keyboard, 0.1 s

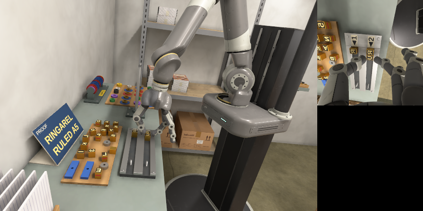R 14 406 688, -10 100 -1, 99 10 5, 21, tips 0 -23 175, 30 95 176, 0 21 178, -30 95 176. Base. Camera 463, 5 39 92, 99 -13 0

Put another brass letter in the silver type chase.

> a9 r5 s9 e5 z2 index 0 10 -5 middle 0 1 0 ring 0 9 -5
